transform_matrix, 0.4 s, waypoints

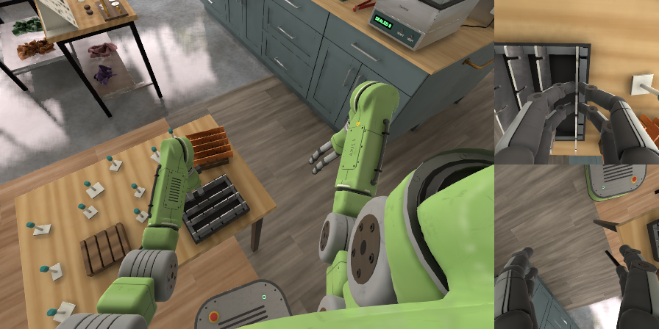R 384 -414 973, 0 0 -100, 19 98 0, 126, tips 18 -74 147, 18 74 147, -18 74 147, -18 -74 147. L 520 37 807, 1 1 -100, 97 24 1, 0, tips 19 6 145, 18 -6 145, -18 -6 146, -18 6 146. Base. Camera 99 -24 1592, 51 -17 -84, -32 -95 0
right matrix: -0.982 0.191 0.000 0.384 0.191 0.982 0.004 -0.414 0.001 0.004 -1.000 0.973; gripper: 0.126; thumb: 0.018 -0.074 0.147; index: 0.018 0.074 0.147; middle: -0.018 0.074 0.147; ring: -0.018 -0.074 0.147
left matrix: -0.242 0.970 0.007 0.520 0.970 0.242 0.006 0.037 0.004 0.008 -1.000 0.807; gripper: 0.000; thumb: 0.019 0.006 0.145; index: 0.018 -0.006 0.145; middle: -0.018 -0.006 0.146; ring: -0.018 0.006 0.146
base: 0.000 0.000 0.000

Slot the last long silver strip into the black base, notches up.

right matrix: -0.983 0.185 0.000 0.384 0.185 0.983 -0.003 -0.414 -0.001 -0.003 -1.000 0.973
left matrix: -0.243 0.970 0.008 0.521 0.970 0.243 0.005 0.037 0.003 0.009 -1.000 0.802; thumb: 0.019 0.007 0.146; index: 0.018 -0.008 0.145; middle: -0.018 -0.007 0.146; ring: -0.018 0.008 0.146
